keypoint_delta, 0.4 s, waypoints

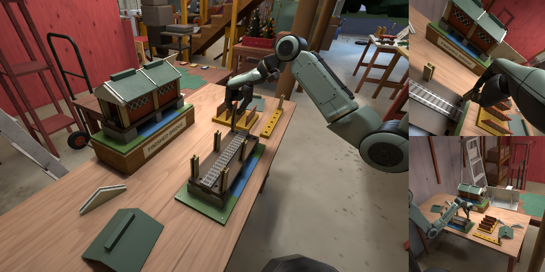R 123 341 635, -4 100 2, -86 -4 51, 1, tips 20 43 148, 21 71 150, 9 54 75, -13 52 68. Base. Camera 508, 1 59 81, 100 -2 0

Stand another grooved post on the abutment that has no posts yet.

R499511501498501501505501496t504528489i505473488m500499501r500500500 B500500500
